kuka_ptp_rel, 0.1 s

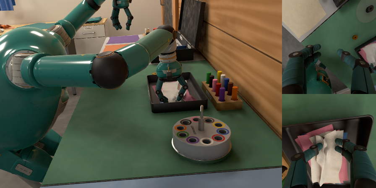R joints 115 69 -68 99 93 -93 -116, 566 -204 26, 8 -1 -100, -99 14 -8, 31, tips 0 -25 145, 12 23 146, -12 23 147. L joints 145 85 -70 108 -58 112 17, 426 245 232, 1 0 -100, 71 -71 0, 42, tips 0 30 146, 12 -29 147, -12 -29 146. Torso joints 297. Base. Camera 381 -1054 433, 8 91 -40, 99 -11 -7

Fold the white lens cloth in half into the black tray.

R: PTP_REL {A1 -0.01, A2 -0.03, A3 0.01, A4 -0.28, A5 -0.02, A6 -0.01, A7 -0.25}
R: GRIP(39.3)
R: SET_thumb({thumb_x 0.0, thumb_y -1.6, thumb_z 0.0})
R: SET_index({index_x 0.0, index_y 2.8, index_z -0.1})
R: SET_middle({middle_x 0.0, middle_y 3.5, middle_z -0.6})
L: GRIP(42.0)
